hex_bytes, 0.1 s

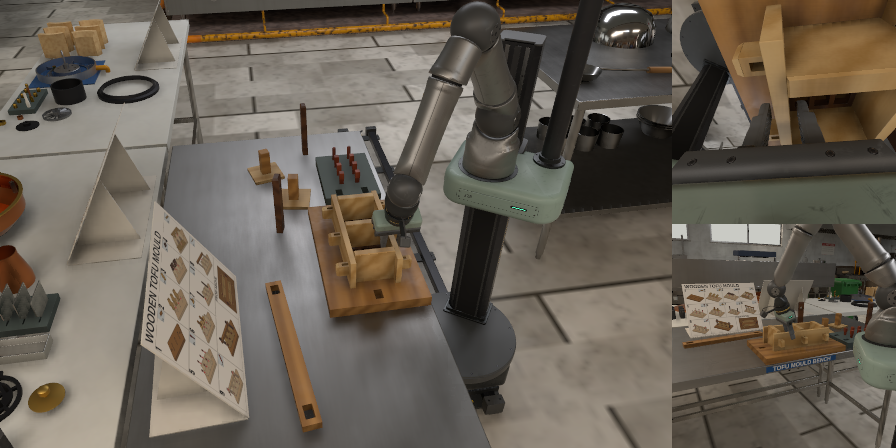R 134 878 1071, -6 94 34, -99 0 -16, 30. Base. Camera 969, 0 61 79, 100 1 0

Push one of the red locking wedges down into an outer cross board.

7D080277B800800800BAD800800800
